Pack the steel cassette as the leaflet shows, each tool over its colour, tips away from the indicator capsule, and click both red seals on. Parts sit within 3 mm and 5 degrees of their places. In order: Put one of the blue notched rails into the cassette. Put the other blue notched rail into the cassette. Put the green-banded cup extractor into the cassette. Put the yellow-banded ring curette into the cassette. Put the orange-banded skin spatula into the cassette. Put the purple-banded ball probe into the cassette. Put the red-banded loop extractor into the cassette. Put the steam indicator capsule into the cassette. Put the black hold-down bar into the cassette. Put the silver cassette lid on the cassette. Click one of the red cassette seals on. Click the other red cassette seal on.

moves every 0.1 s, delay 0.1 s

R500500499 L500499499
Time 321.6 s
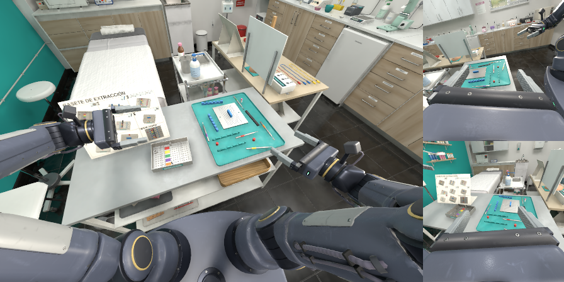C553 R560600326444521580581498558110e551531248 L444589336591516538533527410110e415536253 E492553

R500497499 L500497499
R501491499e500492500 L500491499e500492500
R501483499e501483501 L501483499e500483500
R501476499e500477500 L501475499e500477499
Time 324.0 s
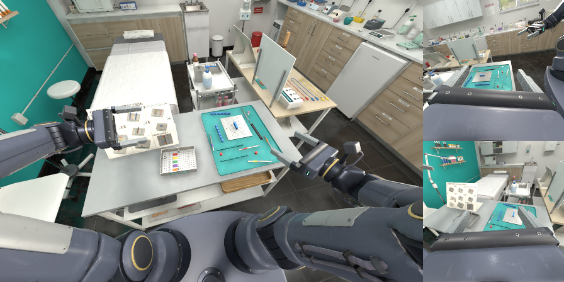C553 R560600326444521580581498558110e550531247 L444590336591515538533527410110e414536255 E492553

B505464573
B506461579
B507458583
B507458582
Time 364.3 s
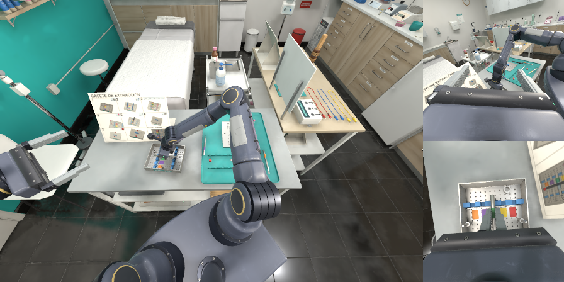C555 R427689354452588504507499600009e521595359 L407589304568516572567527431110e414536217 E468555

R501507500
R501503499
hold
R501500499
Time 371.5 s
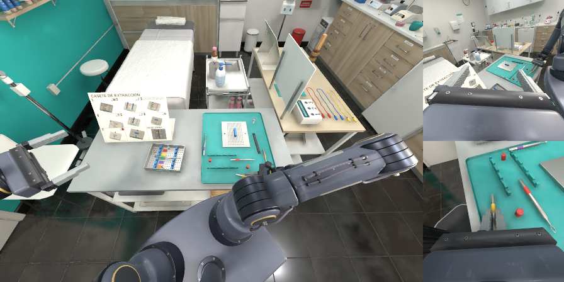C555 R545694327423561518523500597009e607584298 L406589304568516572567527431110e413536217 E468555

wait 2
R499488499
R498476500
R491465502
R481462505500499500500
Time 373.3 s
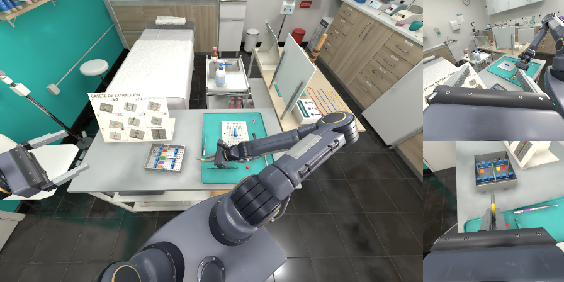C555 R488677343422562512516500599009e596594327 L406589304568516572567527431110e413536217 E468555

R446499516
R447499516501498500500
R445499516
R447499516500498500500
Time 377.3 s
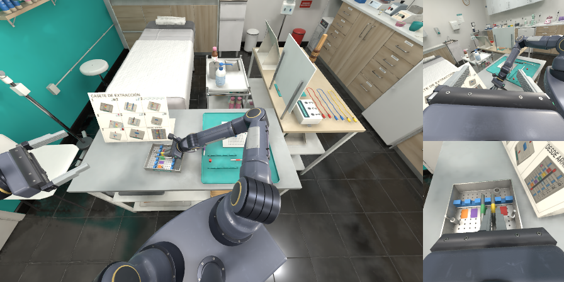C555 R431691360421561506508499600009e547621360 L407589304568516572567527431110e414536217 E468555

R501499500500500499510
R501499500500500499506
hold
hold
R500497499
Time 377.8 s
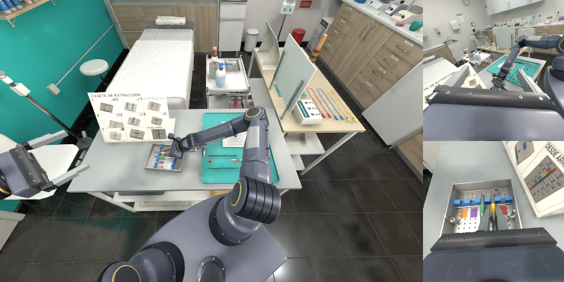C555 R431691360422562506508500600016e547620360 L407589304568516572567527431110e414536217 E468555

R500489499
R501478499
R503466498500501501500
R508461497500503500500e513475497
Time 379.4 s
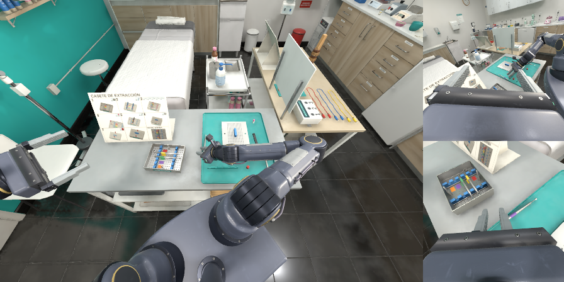C555 R485676355438564545558500581025e599627325 L406589304568516572567527431110e413536217 E468555

R557504492499517500500
R557504492499516500500
R557504492499516499500
R556503493500516499500
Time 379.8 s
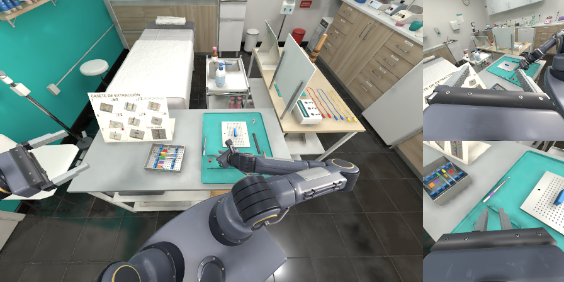C555 R509678352450565558576500565025e612625298 L406589304568516572567527431110e413536217 E468555

R557503493500516499500
R556503493500516500500e501466444
R551503493499515500500e498441477
R545504493499513500500e494428506
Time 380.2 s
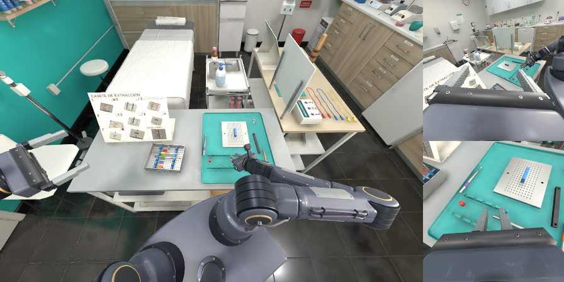C555 R532679350465565567588500547025e615615272 L406589304568516572567527431110e413536218 E468555

R542503494499512499500e490432518
R549503494499514500500e484438518
R553502492500515500500e482449515
R556503491500516500500e483458512
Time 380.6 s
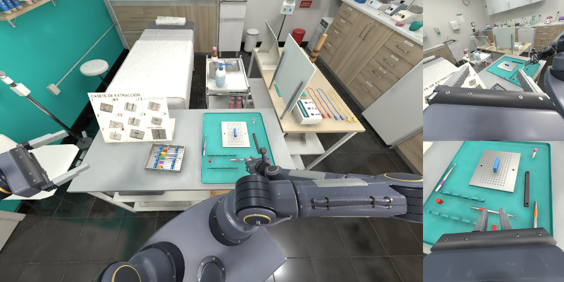C555 R551681347478567571596500529025e611587275 L406589304568516572567527431110e413536218 E468555

R554503492500516500500e487469510
R547502494499514500500e489479508
R534501495500510500500e493487505
R521501496500506500500e496493503
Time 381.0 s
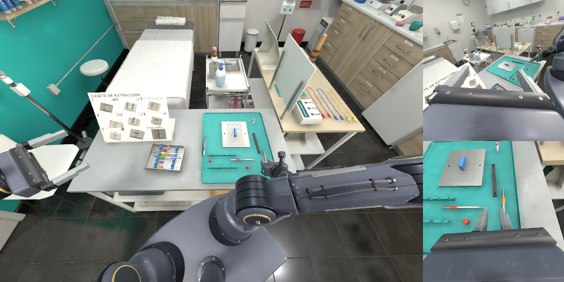C555 R573682344494567574600500508025e605574279 L406589304568516572567527431110e413536218 E468555

R511501498500503500500e498497502
R504500499
hold
hold
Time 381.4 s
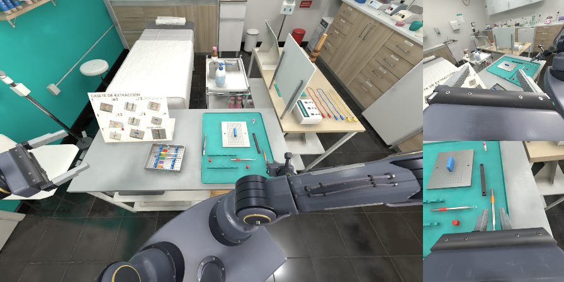C555 R579682343498567574600500503025e604571279 L406588304568516572567527431110e413536217 E468555

R500499500
hold
R500500501
R499504504
R498507508500501500500e504507517
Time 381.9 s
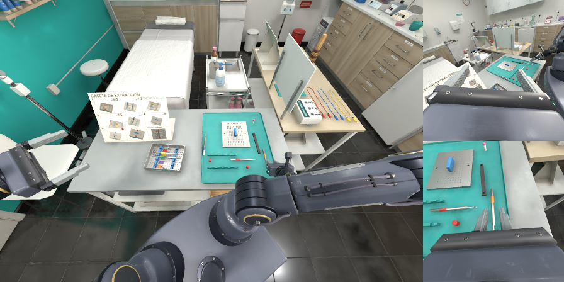C555 R579682344498567574600500503025e604571279 L406588304568516572567527431110e413536217 E468555

R498511512e505511524
R498514513e506514522
R499515510e507518514
R499515506e507518509
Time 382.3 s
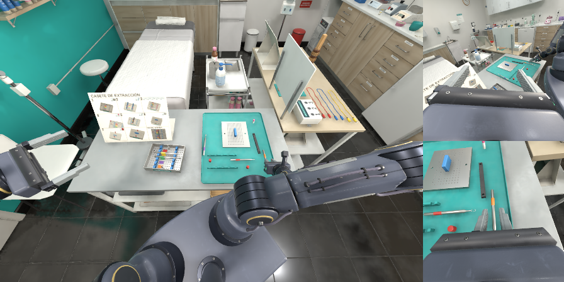C555 R578688348499567574600500502025e606576287 L406589304568516572567527431110e413536217 E468555

R500514503e506517507
R499513501
R500509500
R500505499
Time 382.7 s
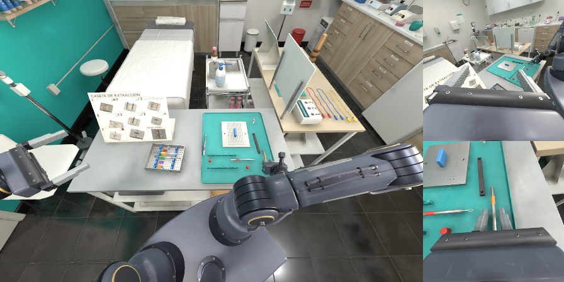C555 R578693350499567574600500502025e608583290 L406589304568516572567527431110e413536217 E468555

R500501499
hold
R500499499500500500475
hold
hold
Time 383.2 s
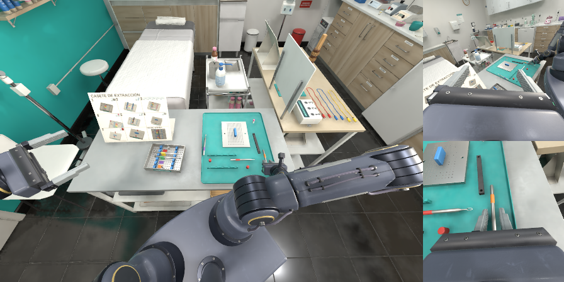C555 R578694350499567574600500502025e609585290 L406589304568516572567527431110e413536217 E468555

hold
R500500500
hold
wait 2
R500489500
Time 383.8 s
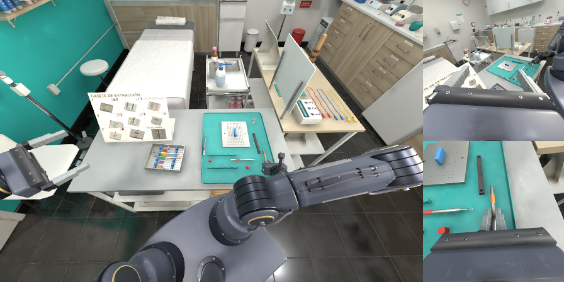C555 R578694350499567574600500502009e609585290 L406589304568516572567527431110e413536218 E468555

R498477500
R491466499500497500500
R481463499500494500500
R466468499500490500500
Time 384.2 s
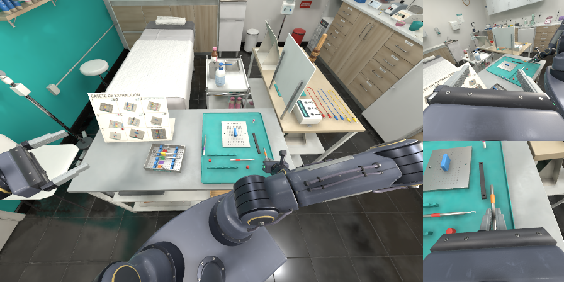C555 R576687350498567574600500503009e605576289 L406589304568516572567527431110e413536217 E468555

R453478498501487501500
R445489498501484501500
R444496498500483500500
R443499498500483500500
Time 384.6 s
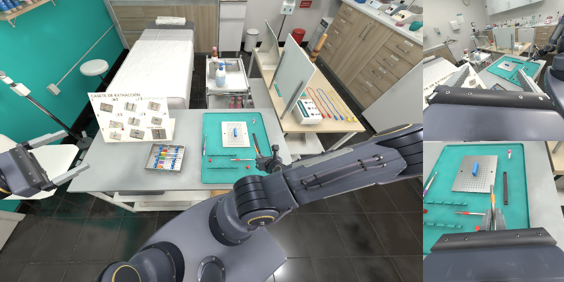C555 R559677349485567573598500520009e600568292 L406589304568516572567527431110e413536218 E468555

R442499497500483500500
R441499497500483500500
R441500496500483500500
R443500497500483501500
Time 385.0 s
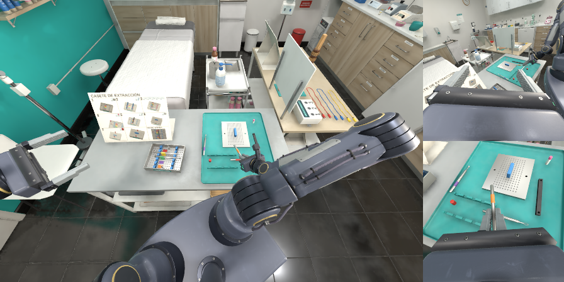C555 R536677348468567567590500543009e599573306 L406589304568516572567527431110e413536217 E468555

R443499496500483501500e480515548
R442499496500482500500
R443499496500483500500
R443499496500483500500
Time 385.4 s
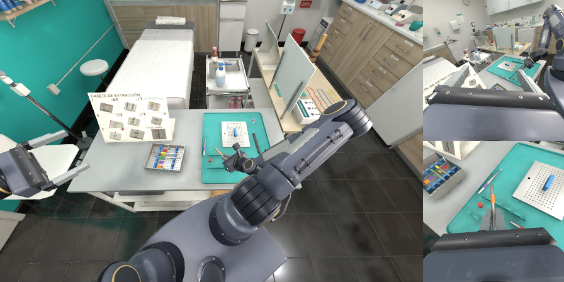C555 R512677347453567557577500563009e591580326 L406589304568516572567527431110e413536217 E468555

R443499495500483500500
R443499495500483500500
R443499495500483500500
R444499495500483500500
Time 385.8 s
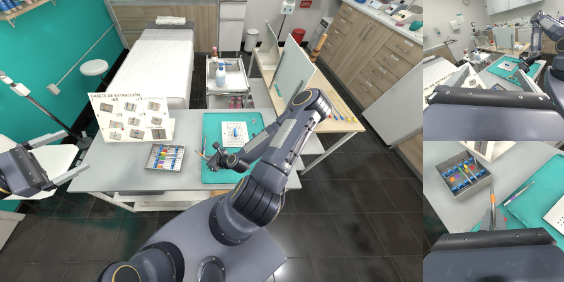C555 R489677345441567544560500580009e575584343 L406589304568516572567527431110e413536217 E468555

R444498495500483500500
R444499494500483501500
R445499495500483501500e454496514
R445499495500483500500e453495511
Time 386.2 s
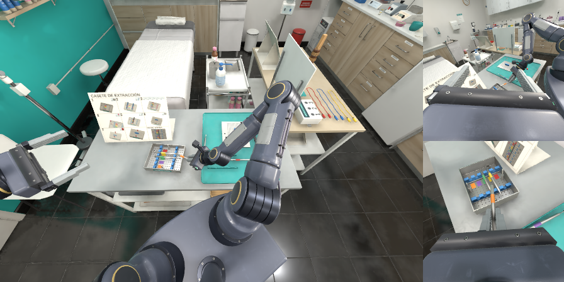C555 R466677343432567529539500592009e557584352 L407589304568516572567527431110e414536217 E468555

R446499495500483500500e454495508
R450502495500484500500e460502507
R458506496500487500500e466508506
R473510497500491500500e477512505
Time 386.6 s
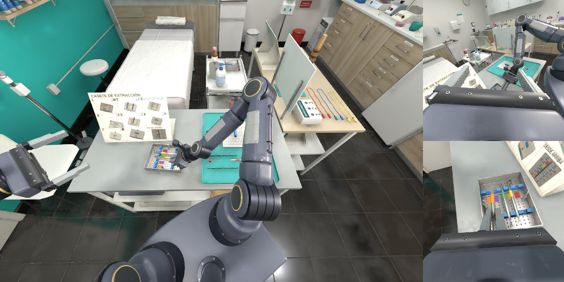C555 R444678341427567512516500599009e538584356 L407589304568516572567527431110e414536217 E468555

R487512498e488513505
R496509499e496511504
R500505500e498507502
R501501500500500500500e501502501
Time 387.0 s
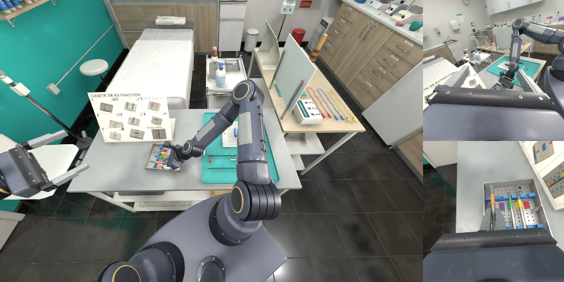C555 R436682340426568506508500600009e531588358 L407589304568516572567527431110e414536217 E468555

Re500501500
hold
hold
hold
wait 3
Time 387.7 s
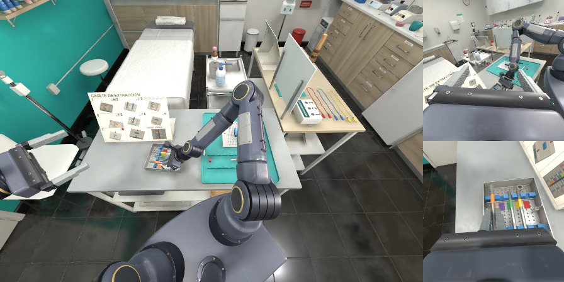C555 R436682340427568506508500600009e531588358 L407589304568516572567527431110e414536217 E468555

hold
R502500499
R502502499501500501500
R502506499
R501510499
R501512499
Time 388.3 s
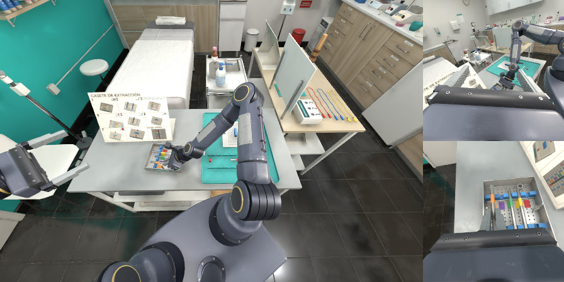C555 R436684340426567506508500600009e532590358 L407589304568516572567527431110e414536217 E468555

R501512499
R501511499
R500510499
R500508499
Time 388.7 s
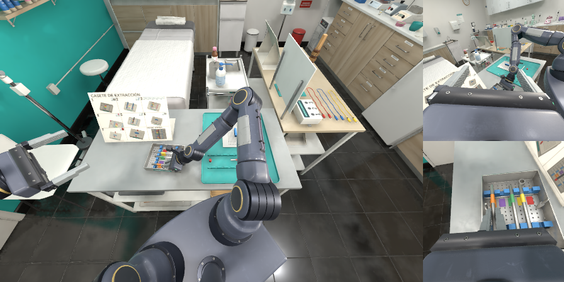C555 R436689340426567506508500600009e532596360 L407589304568516572567527431110e414536217 E468555

R501504500
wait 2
R500499499
hold
R500500499500500500510
R501500499500500500506
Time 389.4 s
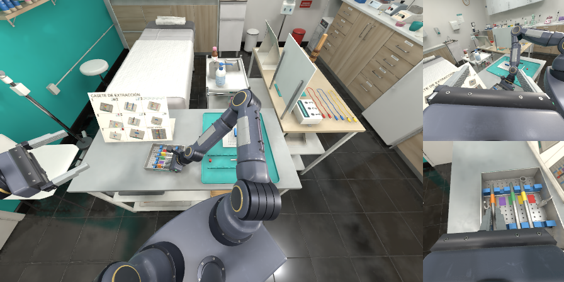C555 R436691340426567506508500600009e532599360 L407589304568516572567527431110e414536217 E468555

R501499499
hold
R500497500
R500489499
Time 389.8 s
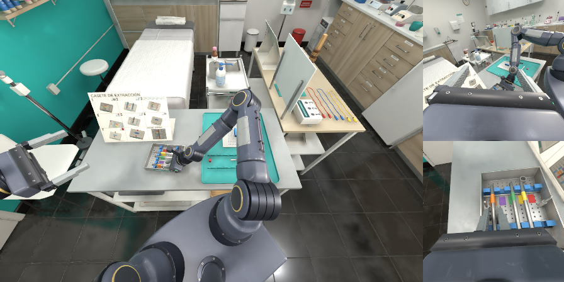C555 R436691340426567506508500600019e532599360 L407589304568516572567527431110e414536217 E468555

R501478499500499500500
R503468500501498500500
R506463504501495500500
R512470508502489500500
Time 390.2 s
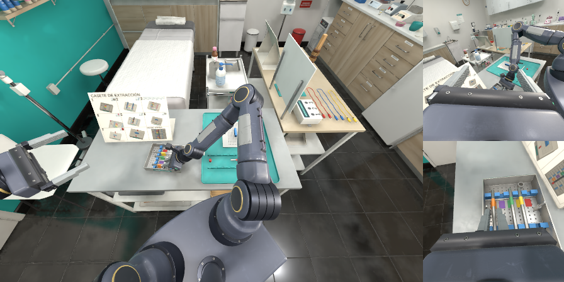C555 R436683340426567505507499600015e533591358 L407589304568516572567527431110e414536217 E468555

R518482513503484500500
R522492515504482501500
R524497515504481501500
R524501515504481501500
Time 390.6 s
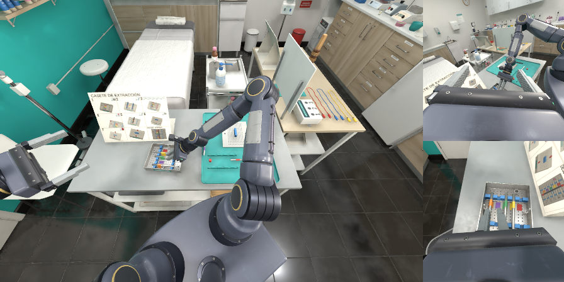C555 R443675345426567494487495599015e544583355 L407589304568516572567527431110e414536217 E468555

R523502515504481501500e530518499
R523503515504482501500
R524504515504481501500
R523504515503481502500
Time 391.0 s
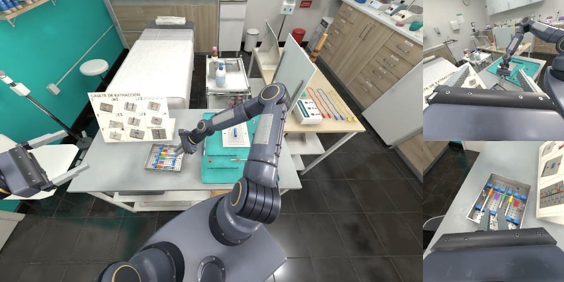C555 R452675351429567478462489592015e556589354 L407589304568516572567527431110e414536217 E468555

R523504515503481502500
R523504515503482502500
R524503514503481503500
R524504514503481503500
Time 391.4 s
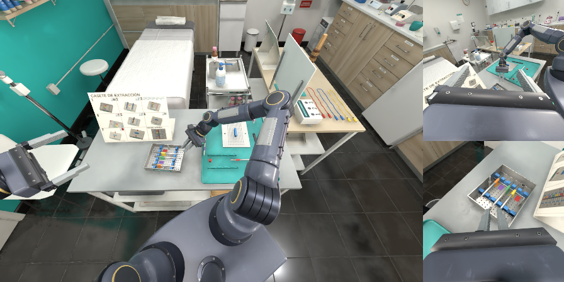C555 R461677358435566463439484578015e561596354 L407589304568516572567527431110e414536217 E468555

R523504515503482503500
R523503515503482503500e497517504
R524503515502481503500e493517505
R525504515502481503500e491516505
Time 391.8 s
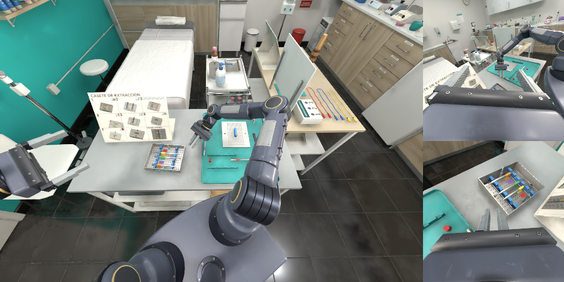C555 R471679365444565450422478558015e561603355 L407589304568516572567527431110e414536217 E468555

R524504515502481503500e487515506
R524503515502481503500e486516506
R524503515502481503500e484516506
R525504515501481504500e480515507
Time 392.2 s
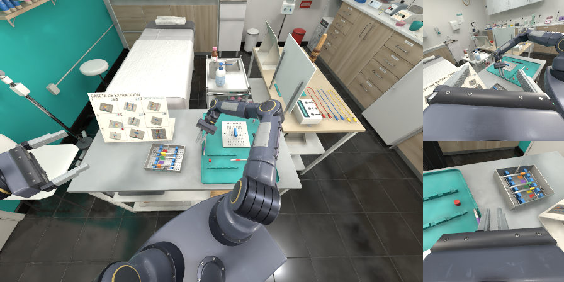C555 R481681371456564438410473535015e557609357 L407589304568516572567527431110e414536217 E468555

R523504514501482503500e478513507
R520502513501485503500
R516502509500488502500
R510500505500492501500
